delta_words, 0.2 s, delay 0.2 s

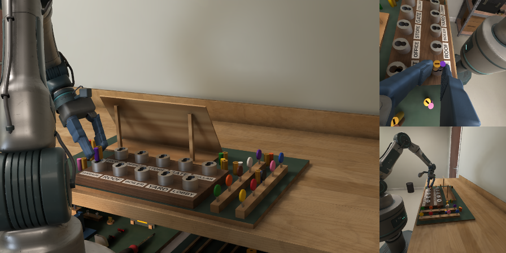R -265 416 1152, 44 76 -48, -72 -1 -69, 23. Camera 498, -1 30 95, 100 5 0

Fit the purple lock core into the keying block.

R left 1 down 7 tipnear 1 close 6
